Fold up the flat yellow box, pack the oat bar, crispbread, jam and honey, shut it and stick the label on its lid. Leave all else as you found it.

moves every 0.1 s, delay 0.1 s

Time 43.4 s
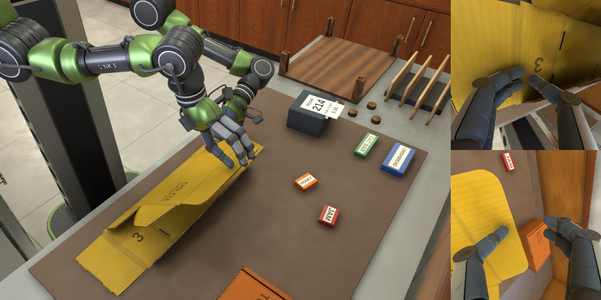C544 R506627371560567457545427448053t500465645i512535647m488535647e398587407 L499676432470586459448450431005t500512646i512490646m488490646e452597488

Lm500471506
Rt500499500 Li500473506
Li500472506
Lm500470505
R502501500
Li500472506
hold
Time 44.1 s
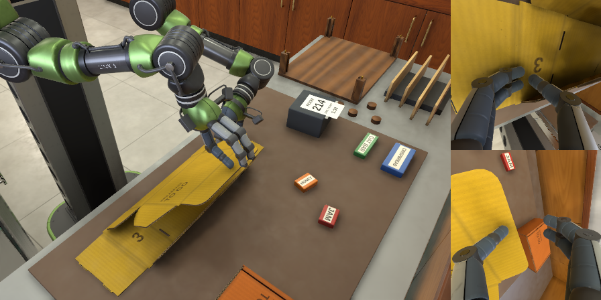C544 R507628371560567457545427448053t500464645i512535647m488535647e398587407 L499675432471587460448450431006t500512646i512490646m488489646e451597488

R501500501 Li500472506m500470506
hold
Li500471506
hold
R491493504498500498500
R474480510494500495500 Lm500470506
R457467516491500492500
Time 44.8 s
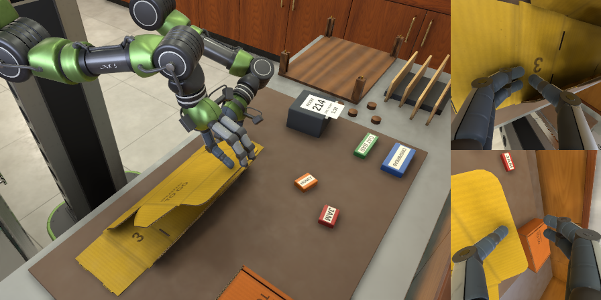C544 R505626371561566456544426449054t500464645i512535647m488535647e395588409 L499675432470587460448450431006t500512646i512490646m488489646e451597488

R448460520489500490500t500500501 Li500470506
R443460519490501491500 Lm500469506
R440464514492504493500t500501500
R437470508497508495500
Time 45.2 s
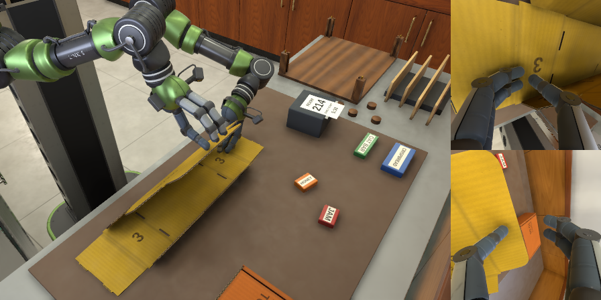C544 R488614377567555450536417458054t500464646i512535647m488535647e375596414 L499675432471587460448450431006t500512646i512489647m488489646e451597488

R434475502501513497500
R432480497505516499500
R432484492507517500500
R440493480514519499500
